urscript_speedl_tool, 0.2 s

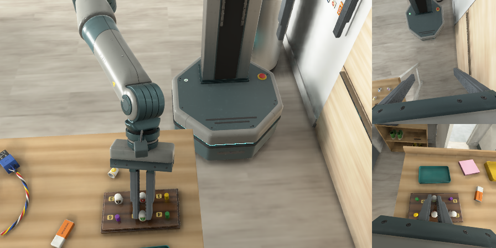R -97 758 324, -4 85 -53, -100 0 9, 17. L 294 549 689, 0 100 0, 100 0 7, 128. Camera 797, 0 80 60, 100 0 0

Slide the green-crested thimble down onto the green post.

speedl(in_tool([0.044, -0.005, -0.077, 0.00, 0.00, 0.00]), a=5) # right
rq_move(255) # right
speedl(in_tool([0.000, 0.000, 0.000, 0.00, 0.00, 0.00]), a=5) # left
rq_move(0) # left
